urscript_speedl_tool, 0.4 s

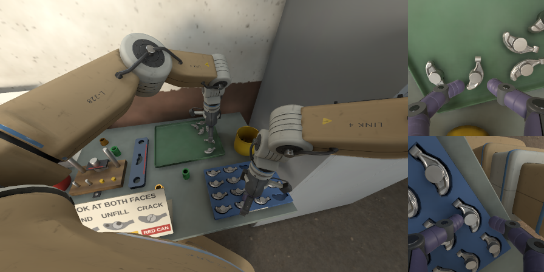R 127 488 160, -12 97 -22, -38 -25 -89, 30, tips 0 -23 146, 0 23 146. L 28 478 446, 0 100 -1, 4 1 100, 27, tips 0 22 146, 0 -21 146. Base. Head 25 47. Camera 1347, 0 73 68, 100 0 0

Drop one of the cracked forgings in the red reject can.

speedl(in_tool([0.000, 0.000, 0.000, 0.00, 0.00, 0.00]), a=5) # right
rq_move(192) # right
set_thumb([0.000, 0.000, 0.000]) # right
set_index([0.000, 0.000, 0.000]) # right
speedl(in_tool([0.001, 0.003, 0.052, -0.01, 0.00, 0.00]), a=5) # left
rq_move(205) # left
set_thumb([0.000, -0.007, 0.000]) # left
set_index([0.000, 0.005, 0.000]) # left
set_base([0.000, 0.000, 0.000])
set_head([0.00, 0.00])
